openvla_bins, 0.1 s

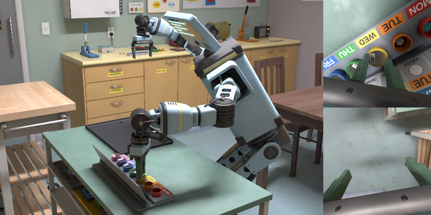R -116 -318 2282, -1 96 29, -80 17 -57, 110. L -77 243 1392, 0 96 29, -23 28 -93, 31. Base. Camera 702, 0 -96 -29

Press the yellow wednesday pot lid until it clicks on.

128 128 128 128 128 128 255 128 128 128 128 128 128 56 128 128 128
